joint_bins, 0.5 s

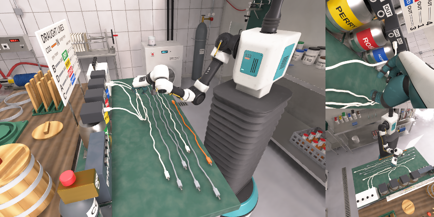R joints 23 10 105 -40 -96 15, 459 -420 978, -17 -49 -86, 76 -62 20, 15, tips 15 26 124, 16 68 125, 6 44 74, -10 41 66, -21 40 59. Torso joints 344. Base. Camera 857 361 1444, -49 -67 -56, -80 60 -1

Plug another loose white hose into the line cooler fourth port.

128 127 128 127 128 128 39 128 128 128 128 128 128 128 128 128 128 128 128 128 128 128 128 99 58 128
